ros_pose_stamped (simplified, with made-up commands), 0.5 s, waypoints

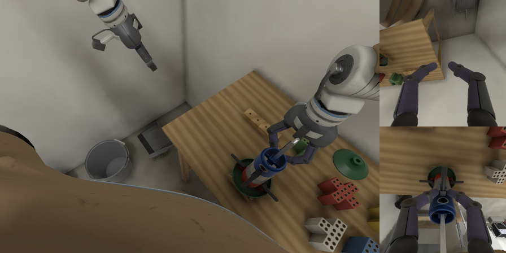R 315 -112 183, -11 3 -99, -47 -88 3, 16, tips 0 -17 145, 0 16 146. L 424 301 232, 26 -22 -94, 64 77 0, 21, tips 0 19 146, 0 -19 146. Base. Head 23 60. Camera 79 28 592, 46 20 -87, 39 -92 0
right_pose: {position: {x: 0.3153, y: -0.1123, z: 0.1834}, orientation: {x: -0.968, y: 0.244, z: 0.059, w: 0.001}}
right_gripper: {position: 0.0164}
right_thumb: {thumb_x: 0.0000, thumb_y: -0.0166, thumb_z: 0.1453}
right_index: {index_x: 0.0000, index_y: 0.0165, index_z: 0.1460}
left_pose: {position: {x: 0.4241, y: 0.3014, z: 0.2321}, orientation: {x: 0.336, y: 0.926, z: -0.057, w: 0.163}}
left_gripper: {position: 0.0213}
left_thumb: {thumb_x: 0.0000, thumb_y: 0.0191, thumb_z: 0.1460}
left_index: {index_x: 0.0000, index_y: -0.0188, index_z: 0.1464}
base: {forward: 0.0000, left: 0.0000, turn_left: 0.000}
head: {pan: 0.406, tilt: 1.048}

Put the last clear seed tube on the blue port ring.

right_pose: {position: {x: 0.3219, y: -0.1147, z: 0.2197}, orientation: {x: -0.967, y: 0.248, z: 0.060, w: 0.000}}
right_gripper: {position: 0.0235}
right_thumb: {thumb_x: 0.0000, thumb_y: -0.0220, thumb_z: 0.1461}
right_index: {index_x: 0.0000, index_y: 0.0216, index_z: 0.1468}
left_pose: {position: {x: 0.4240, y: 0.3014, z: 0.2321}, orientation: {x: 0.336, y: 0.926, z: -0.058, w: 0.163}}
left_thumb: {thumb_x: 0.0000, thumb_y: 0.0187, thumb_z: 0.1461}
left_index: {index_x: 0.0000, index_y: -0.0195, index_z: 0.1464}
